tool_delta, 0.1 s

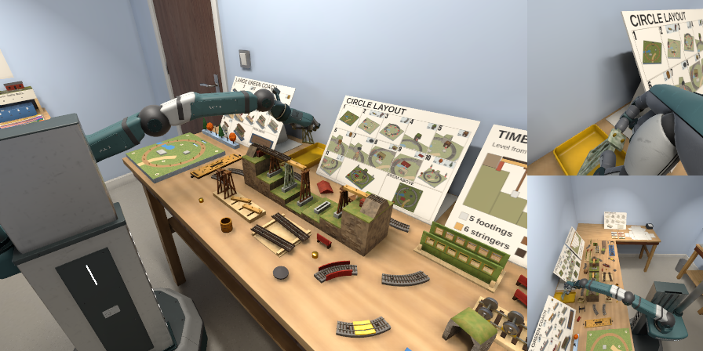R 139 429 1056, 23 78 58, 93 1 -38, 17, tips 17 24 107, 17 68 108, 6 45 62. Base. Camera 562, -3 51 86, 100 7 0

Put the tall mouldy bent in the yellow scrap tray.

R494508508497504502485t500504498i501493498m500500500 B500500500
